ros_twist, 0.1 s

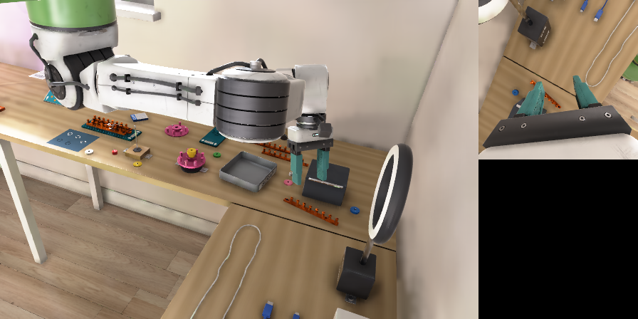R 671 -343 192, -15 -27 -95, -86 51 -1, 57. Base. Camera 7 -635 684, 66 51 -55, 64 -76 7

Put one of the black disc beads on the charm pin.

twist: {linear: {x: 0.227, y: 0.061, z: -0.025}, angular: {x: -0.11, y: 0.08, z: 0.51}}
gripper: {position: 0.040}
cmd_vel: {linear: {x: 0.000, y: 0.000}, angular: {z: 0.00}}
